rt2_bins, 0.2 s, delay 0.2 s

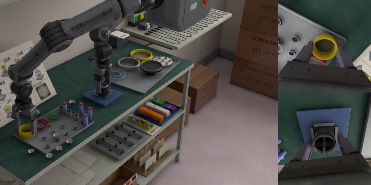R 334 100 61, 0 1 -100, 9 -100 -1, 74. L 397 552 34, 0 0 -100, 97 26 0, 66. Base. Camera -791 1467 1125, 47 -71 -53, -82 -57 4

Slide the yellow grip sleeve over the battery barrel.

0 128 128 150 128 128 129 54 126 110 146 128 128 128 89 128 128 128
